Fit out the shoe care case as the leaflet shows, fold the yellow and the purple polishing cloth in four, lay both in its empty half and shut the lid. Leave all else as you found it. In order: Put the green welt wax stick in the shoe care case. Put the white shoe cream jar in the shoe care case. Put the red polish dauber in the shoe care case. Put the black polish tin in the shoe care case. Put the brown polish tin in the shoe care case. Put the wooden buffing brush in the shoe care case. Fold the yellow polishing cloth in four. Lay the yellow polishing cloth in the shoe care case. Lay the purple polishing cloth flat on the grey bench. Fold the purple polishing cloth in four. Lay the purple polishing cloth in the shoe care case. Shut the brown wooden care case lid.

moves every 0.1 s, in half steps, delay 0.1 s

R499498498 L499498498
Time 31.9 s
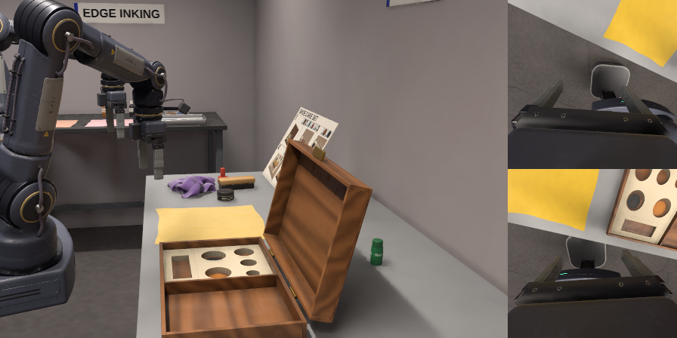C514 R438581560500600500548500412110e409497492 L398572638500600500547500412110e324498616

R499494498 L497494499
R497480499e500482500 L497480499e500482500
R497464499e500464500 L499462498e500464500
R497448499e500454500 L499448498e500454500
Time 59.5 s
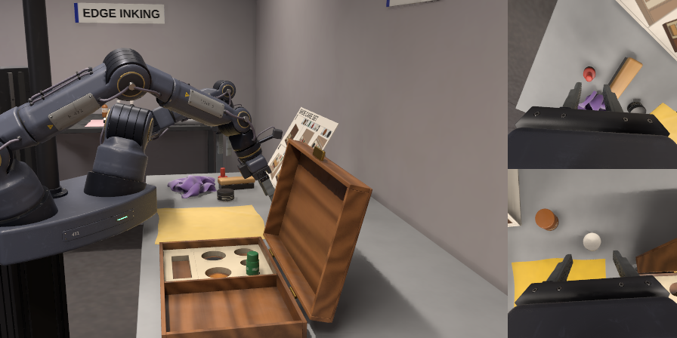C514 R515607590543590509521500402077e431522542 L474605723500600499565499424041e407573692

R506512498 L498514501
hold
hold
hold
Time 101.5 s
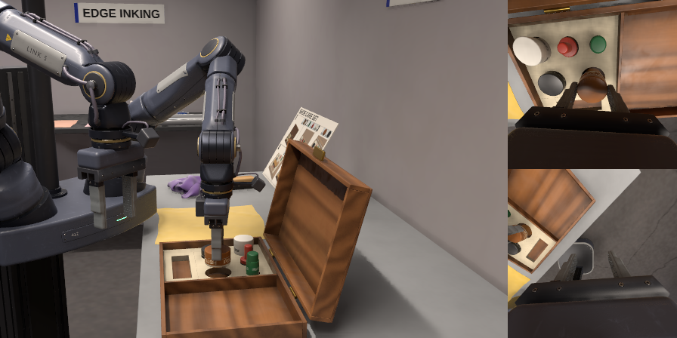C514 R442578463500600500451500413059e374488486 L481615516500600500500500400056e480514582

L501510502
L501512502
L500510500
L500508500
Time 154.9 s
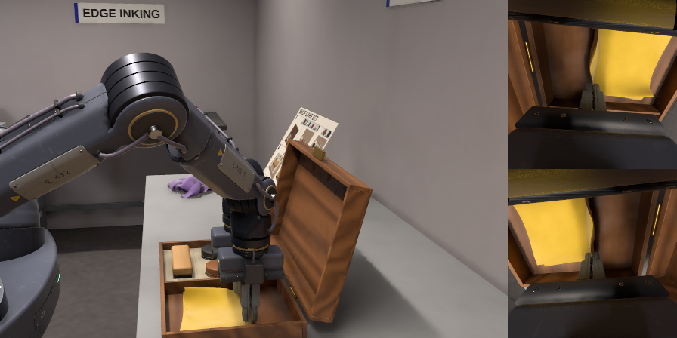C514 R500625465500600500598500518003e467521411 L495625491500600500402500483003e446530540

L500500500
hold
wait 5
R499500498500500500517 L498498501500500500517
hold
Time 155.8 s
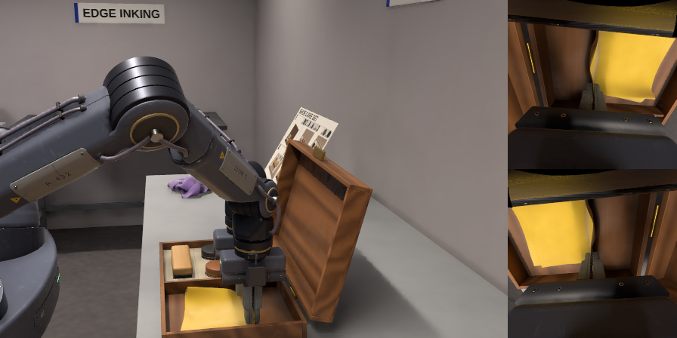C514 R500626465500600500598500518003e467521411 L496625491500600500402500483003e446531540

hold
L499500498
hold
L497498499
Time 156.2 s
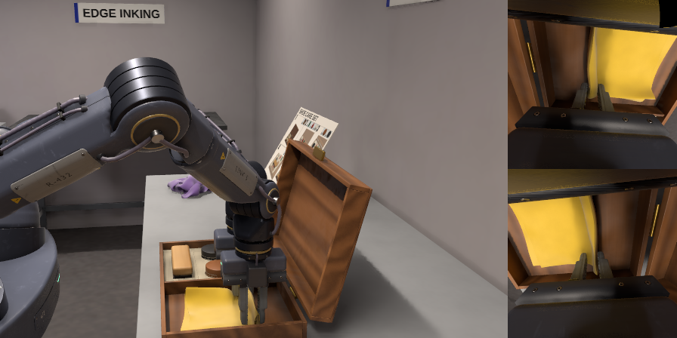C514 R501626465500600500598500518020e467521411 L496626491500600500402500483020e446531540

hold
R510494503 L509494501
R521488505 L523490504
R532482505 L532484505
R534476504 L534476506
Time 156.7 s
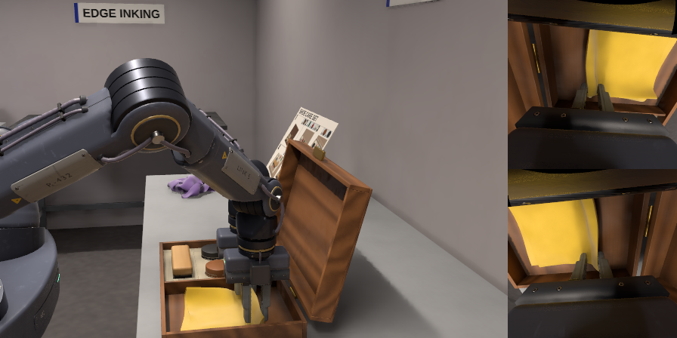C514 R503625466500600500598500518020e467522411 L498625492500600500402500483020e446531539

R522456502 L521456505
R503436501502502499500 L501436502500498500500
R467426497501514497500 L467426504499496498500
R433428491499526498500 L434430507500492500500e456442531
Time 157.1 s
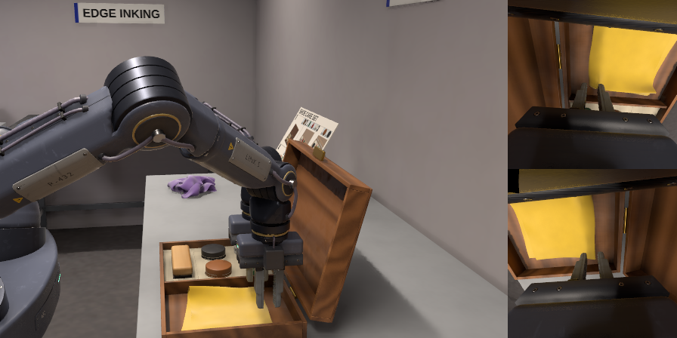C514 R508617466500600500598500517020e466520411 L503616493500600500402500482020e446528539

R403434487500540500500 L406434516500490500500e441434541
R392442485501546502500 L391442517500488500500e429430539
R385448483501550502500 L386448519500486500500e421430534
R383448484498552501500 L383448518501486502500e415432530
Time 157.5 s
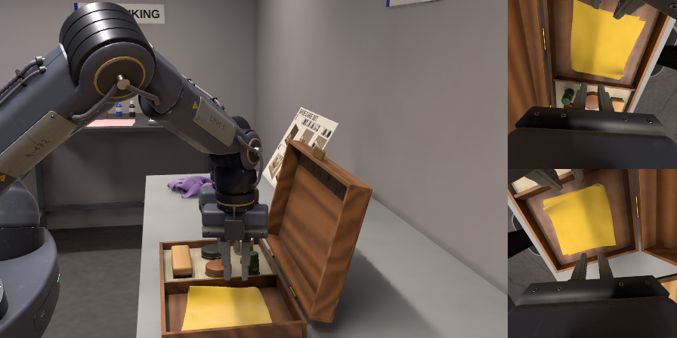C514 R491603464501600501600499492020e455504406 L486603495501600500403501476020e433514546

R392452485498550501500 L391452517501488502500
R405458486500542500500 L405458514501490502500
R430470490501530502500 L429470510501492502500
R452478492501522502500 L452480507501494502500
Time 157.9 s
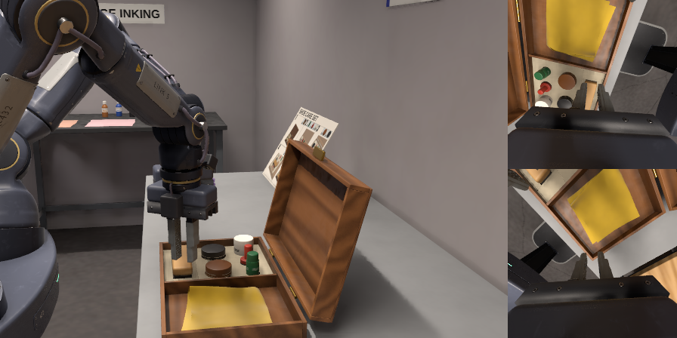C514 R469593461501600500592499460020e440491402 L464593499501600500405501468020e416501551

R475488496 L475490503
R487494499 L488494502498498501500
R496498500498502501500
L497498499
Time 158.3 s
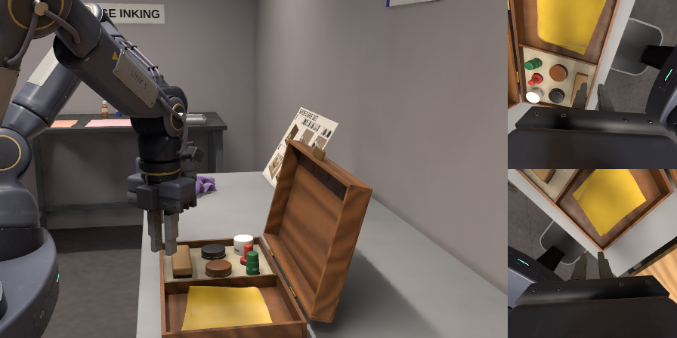C514 R463591460501600500587500451020e435488401 L458591500500600501406500465020e410497551

R497500499500500500500
hold
hold
B500502500
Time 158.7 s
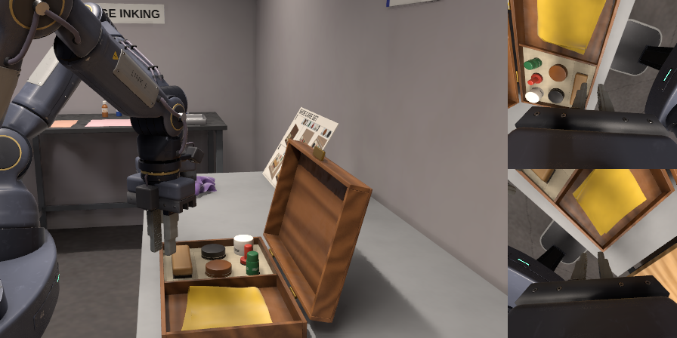C514 R462591460500600500587500450020e435488401 L458591500500600500406500465020e409497551

B500506500
B501512500
B501518500
B501524500
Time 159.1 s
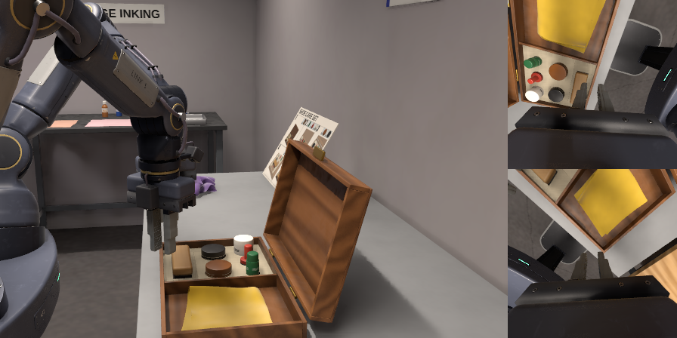C514 R462591462500600500587500450020e435488403 L457591502500600500406500465020e409497553

B502530500
B502534500
B502540500
B503544500
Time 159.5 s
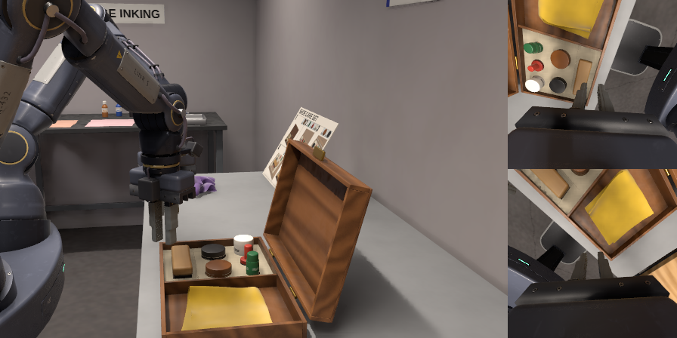C514 R461591474500600500587500450020e434488415 L456591514500600500406500465020e408497565

B503549500
B503555500
B503558500
B504561500
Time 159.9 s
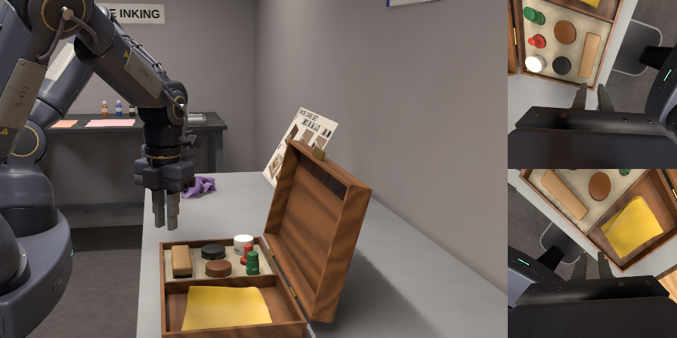C514 R458591494500600500587500450020e431488435 L454591534500600500406500465020e405497585

B504565500
B504568500
B504572500
B504575500
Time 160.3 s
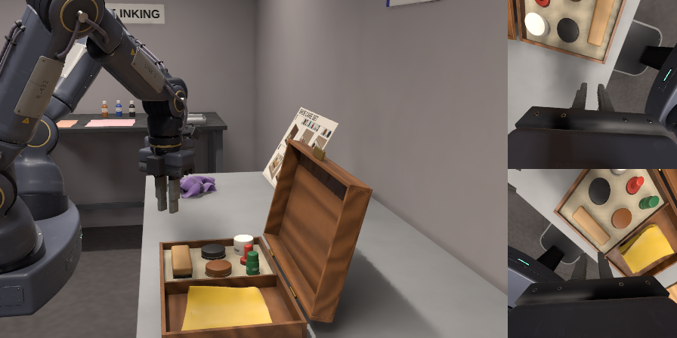C514 R455591520500600500587500450020e428488461 L451591559500600500406500465020e402497611

B505576500
B505577500
B505577500
B504578500
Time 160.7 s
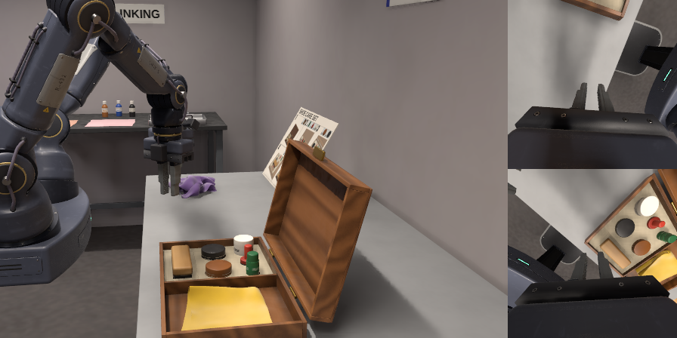C514 R451591551500600500587500451020e424488492 L447591591500600500406500465020e398497642

B504579500
B504578500
B505579500
B505577500
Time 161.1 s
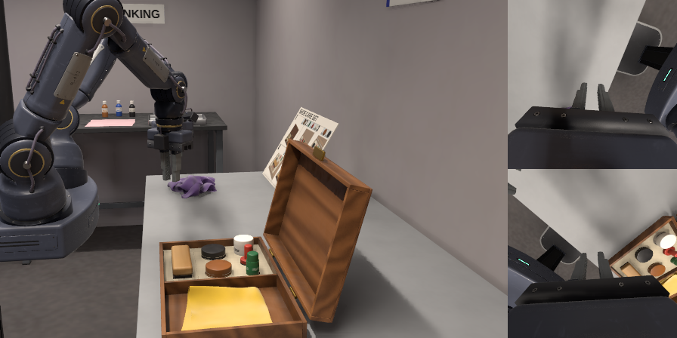C514 R447591583500600500587500450020e420488524 L443591623500600500406500465020e394497674

B504575500
B504574500
B504570500
B504568500
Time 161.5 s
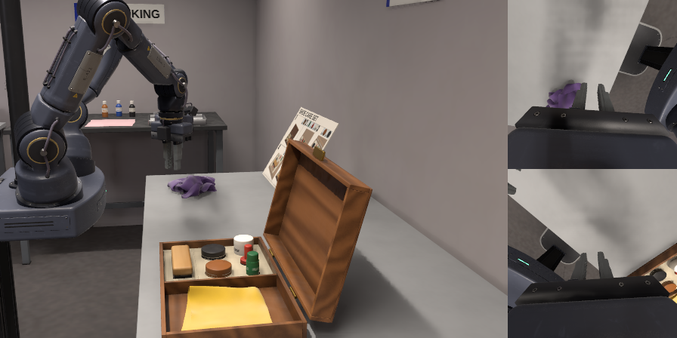C514 R443591614500600500587500450020e416488555 L439591654500600500406500465020e391497705

B504564500
B504562500
B504558500
B503554500
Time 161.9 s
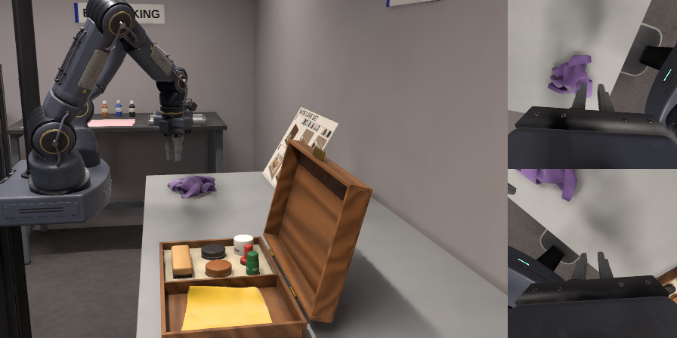C514 R440591641500600500587500450020e413488582 L436591681500600500406500465020e387497732

B503550500
B502545500
B502540500
B502535500
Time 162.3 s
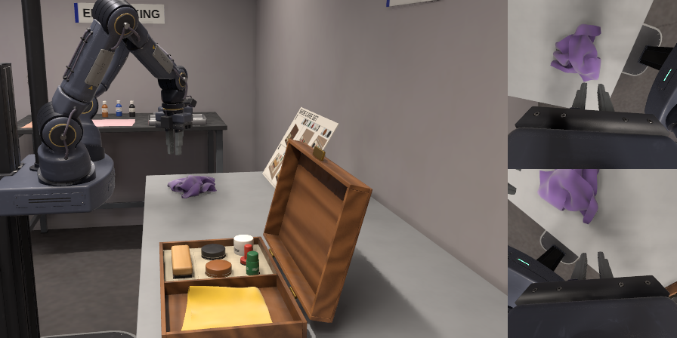C514 R438591662500600500587499450020e411488602 L433591701500600500406500465020e385497752

B502529500
B501523500
B501517500
B501512500
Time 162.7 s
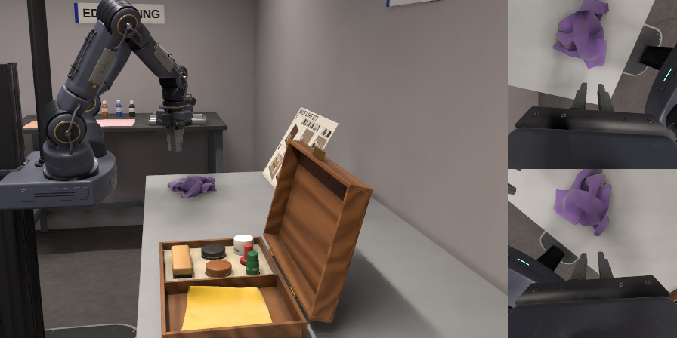C514 R436591674500600500587499450020e409488615 L432591714500600500406500465020e383497764

B501507500
hold
hold
R497500499500500500520 L497498499500500500540
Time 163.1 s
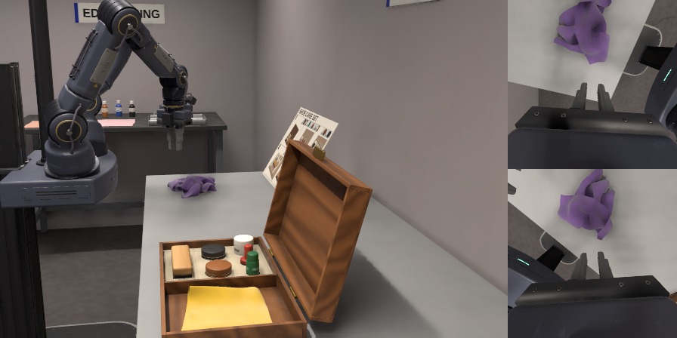C514 R436591677500600500587499450020e409488618 L431591717500600500406500465020e383497768

R496504508500494500500 L491498510495502498540
R497508520500488500500 L481496524490504495540
R495518538500478500500 L469492543483506494540
R494528551500470500500 L457490557476508492527
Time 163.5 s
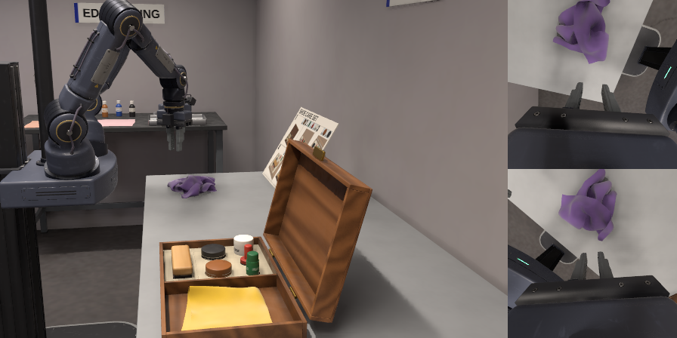C514 R436592679500600500589500454020e410489619 L430590719501600496406500466043e379496770

R495540560500464500500 L451490563469510490500e379470507
R495546566502462499500 L447488565464510490500e383464479
R497554567502462499500 L450488561460510489500e406468467
R499564571500462500500 L453488558457512488500e434480473
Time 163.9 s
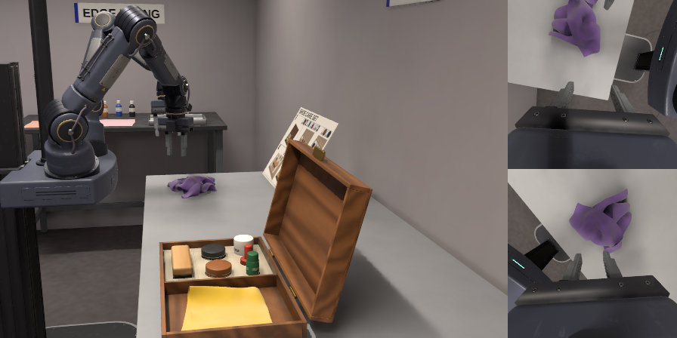C514 R435599691500600500597500477040e419495630 L421588732507597475404500472070e355490771

R500570568500464500500 L458488552457512488500e459496492
R501566559502468499500 L464488541460510489500e475508514
R501556549502474499500 L469490531465508492500
R500540534502482499500 L477492519474506495500
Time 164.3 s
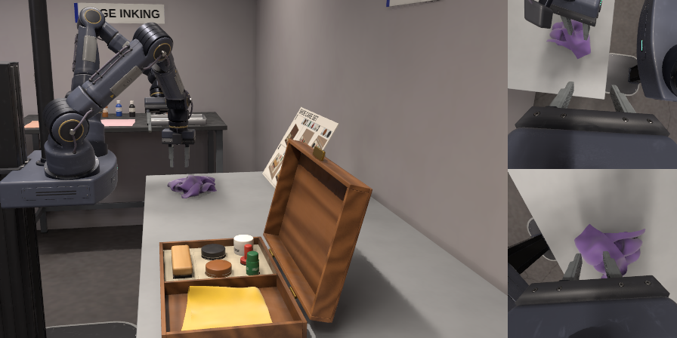C514 R435613705500600500600500502040e427506644 L412586743511585448402500479070e345487768

R499524520502490499500 L486494509486504497500
R498510507 L493496503493502498500
R500502500500498500500
hold
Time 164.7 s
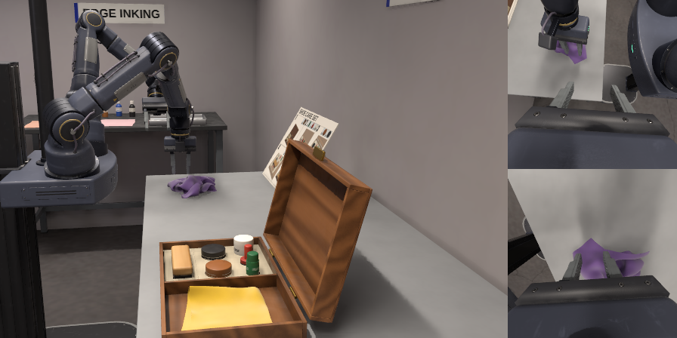C514 R435619710500600500599500511040e430511650 L409585746512577437402500481070e343490771

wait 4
L499498496
R499498496
hold
hold
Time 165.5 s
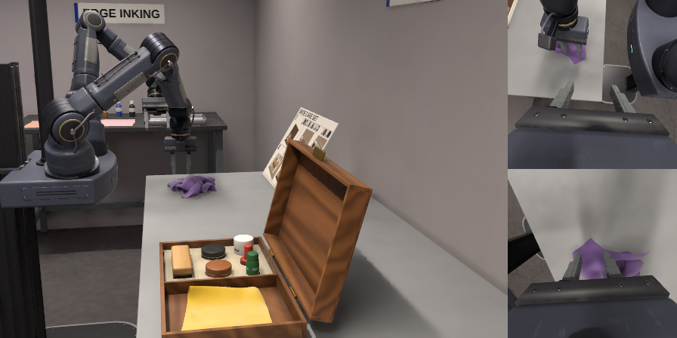C514 R436619710500600500599500512040e430511650 L409585746512577437402500482070e343490772

hold
R499516496500498500500
R498532494500494500500
R498546494499492498500
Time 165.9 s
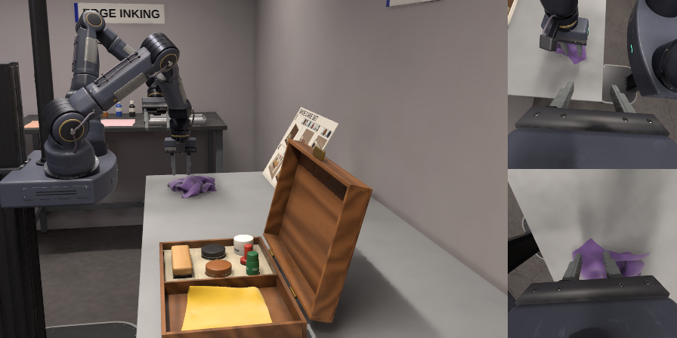C514 R435621710500600500599500513040e430511650 L409585746512577437402500482070e343490772

R498548494501492497500
R499538496
R499524496 L497498497
hold
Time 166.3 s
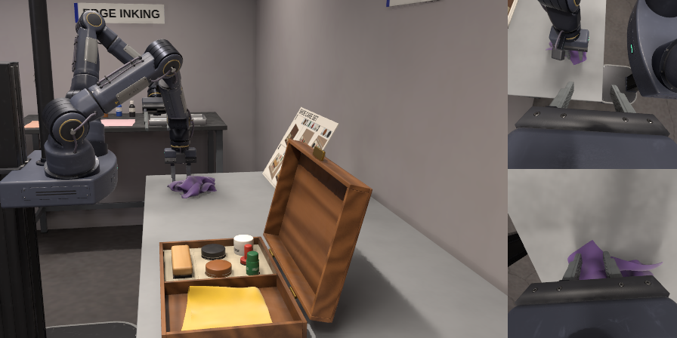C514 R436630709501600500599499517040e432516653 L409585746512577437402500482070e343490772

hold
hold
hold
R499502496500500500490
R499502496500500500490
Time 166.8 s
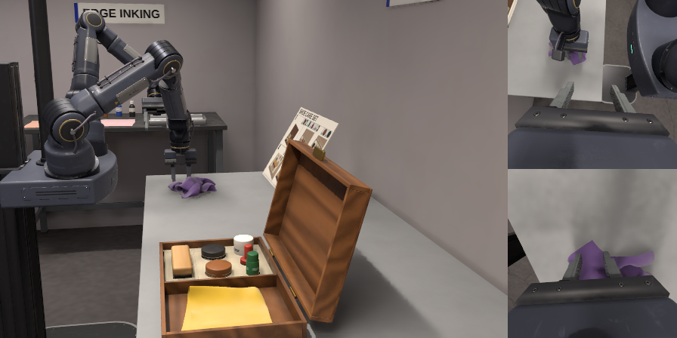C514 R436630709501600500599499517040e432517654 L409585746512577437402500482070e343490771

R497502499500500500490
R497502499500500500490
R497502499500500500490
R497502497501500502490
R497502497501500502490
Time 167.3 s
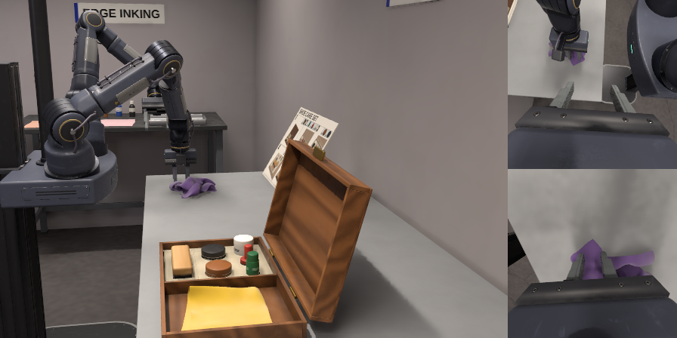C514 R436630709501600500599499517030e432517654 L409585746512577437402500482070e343490771

hold
R497502499500500500490
R497502499500500500490
R499502498500500500490
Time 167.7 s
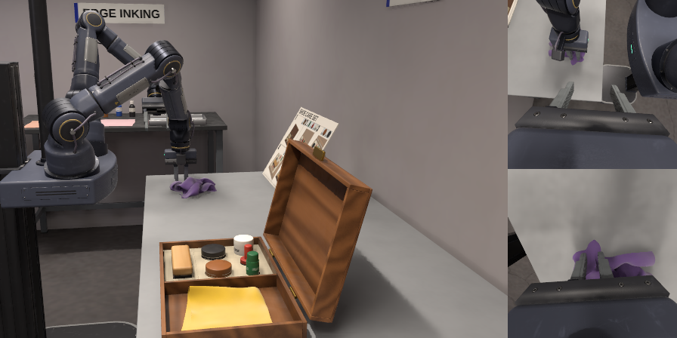C514 R436630709500600500599500517020e432517653 L409585746512577437402500482070e343490771

R499502496500500500494
R499504496500500500495
R497504497500500500495
hold
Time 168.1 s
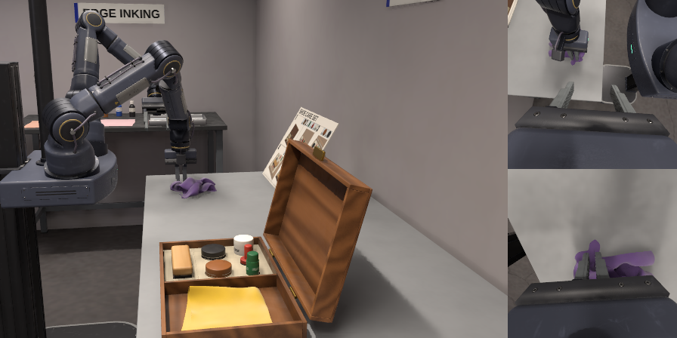C514 R436630709500600500599500517009e432517654 L409585746512577437402500482070e343490771

hold
hold
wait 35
R499484496
R499462496
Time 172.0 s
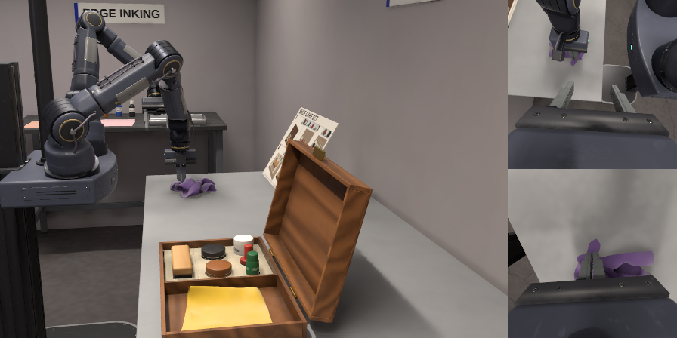C514 R436630709500600500599500517002e432517654 L409585746512577437402500482070e343490771

R497436499502498499495
R497422499
R499414498500498500500
R499412498500498500500
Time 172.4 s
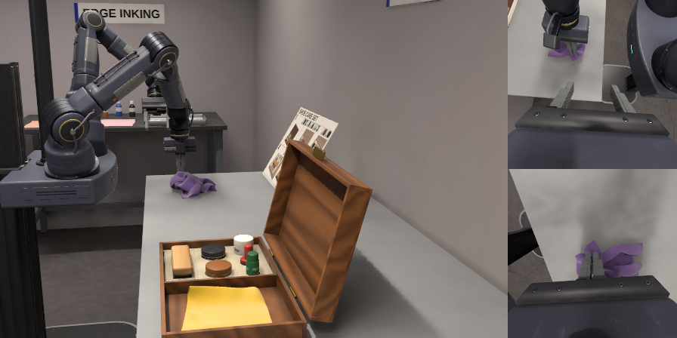C514 R435617709501600501598499518002e429510649 L409585746512577437402500482070e343490771

R497412497500496500500e485468465
R498410494e482470464 L499498496
R497408486499496503500 L499498492497500499500
R494400479501494502500 L501496487493500498500
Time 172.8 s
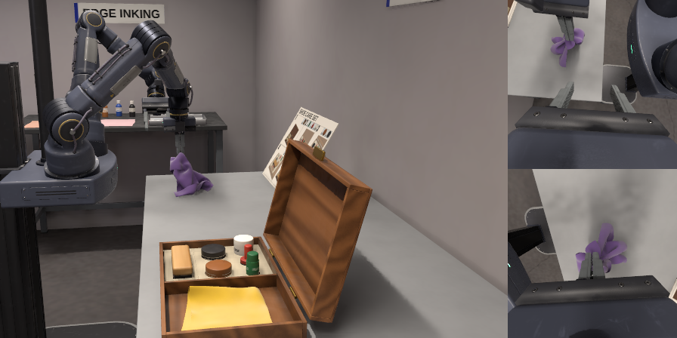C514 R435599709501600500598499520002e425503642 L409585746512577437402500482070e343490771

R490396467500492500500 L502494482490500497500
R489396459500490500500 L503492480489500498500
R488396456498490501500 L502492478487500499500
R490392455498490501500 L502492478487500499500
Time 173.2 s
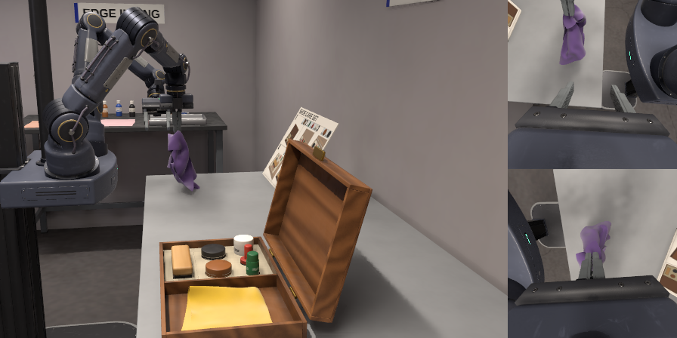C514 R434578702500600501597500526002e418494631 L410584743513572431402500482070e343491773

R488394456500490500500 L504492475488500496500
R486394452500488500500 L505490473486500497500
R485398448498488501500 L507488467486500497500
R487398447498486501500 L508488463484500497500
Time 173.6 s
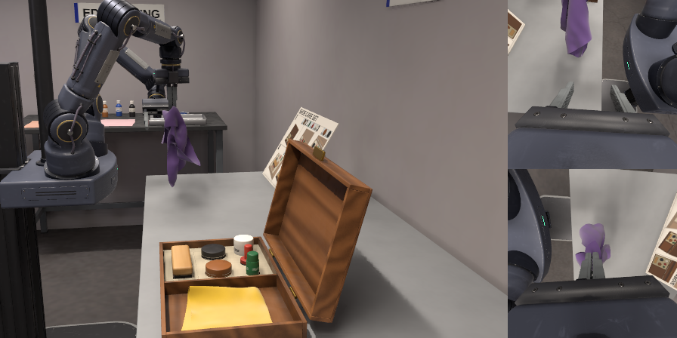C514 R431556693500600501594499534002e408487620 L411583738514564425402500482070e343494776

R487400443500484500500 L509486456483500496500
R484404440500484500500 L508486454483500496500
R483408438499484503500 L509484450482500496500
R485416442499484503500 L510484452484498497500
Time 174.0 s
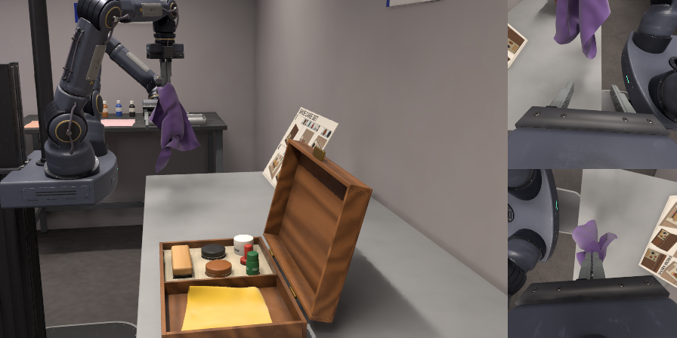C514 R429538683500600501591499542002e398483611 L413580730515556419402500482070e344497780

R490438457498488501500 L508488463487500499500
R491456469500492500500 L505492474491500499500
R494478483 L501496487495500498500
R497490493500498500500 L499496492
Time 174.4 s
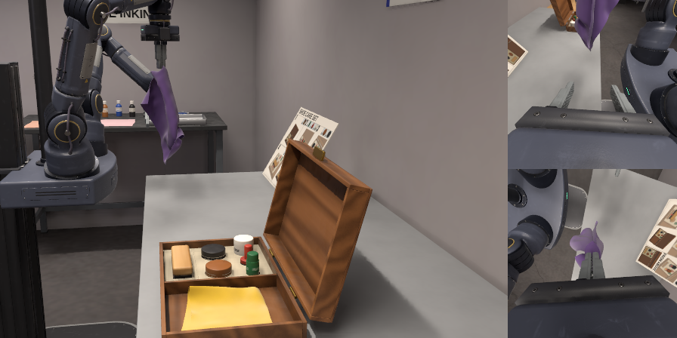C514 R427525674499600500587500550002e392482606 L415578723516548413402499482070e346500784

hold
hold
hold
hold
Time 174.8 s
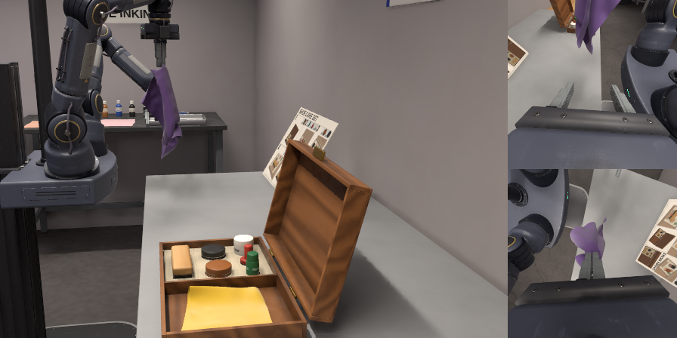C514 R427523673499600500586500551002e391482606 L415578722516547413402500482070e346500784

hold
R497500497
hold
hold
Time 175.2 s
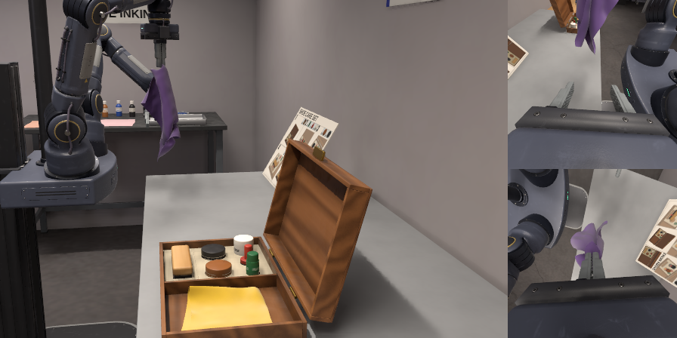C514 R427524673499600500586500551002e391482606 L415578722516547413402500482070e346500784

hold
hold
hold
hold
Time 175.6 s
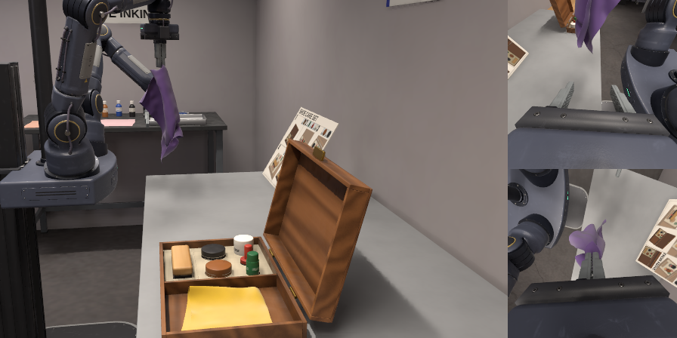C514 R427524673499600500586500551002e391482606 L415578722516547413402500482070e346500784

hold
hold
hold
hold
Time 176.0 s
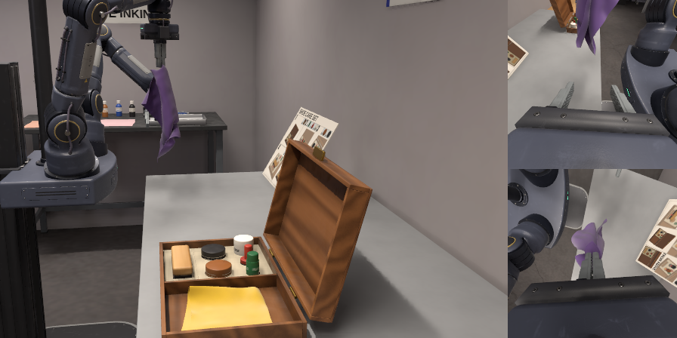C514 R427524673499600500586500551002e391482606 L415578722516547413402500482070e346500784

hold
hold
hold
hold
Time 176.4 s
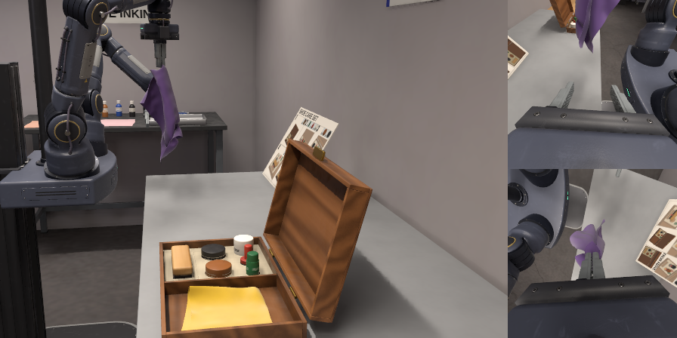C514 R427524673499600500586500551002e391482606 L415578722516547413402500482070e346500784

hold
hold
hold
hold
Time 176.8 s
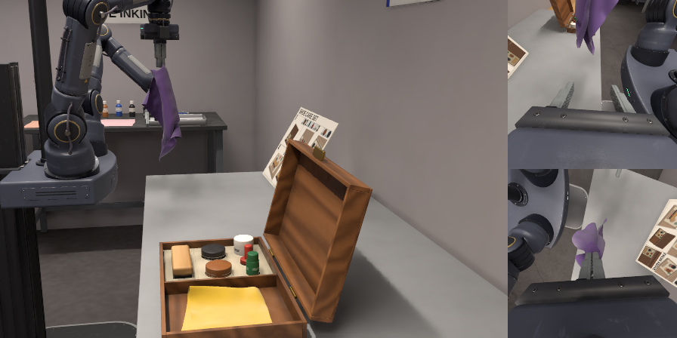C514 R427524673499600500586500551002e391482606 L415578722516547413402500482070e346500784

hold
hold
hold
hold
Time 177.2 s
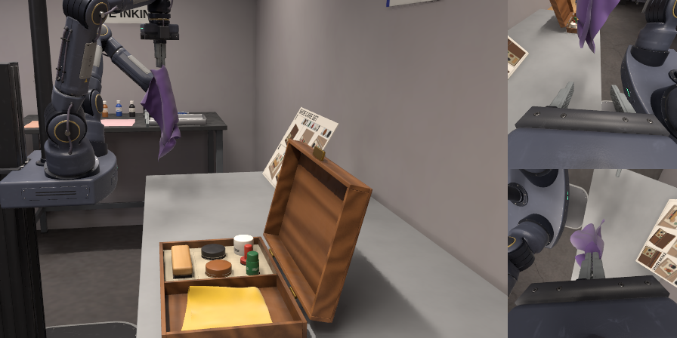C514 R427524673499600500586500551002e391482606 L415578722516547413402500482070e346500784

hold
hold
hold
hold
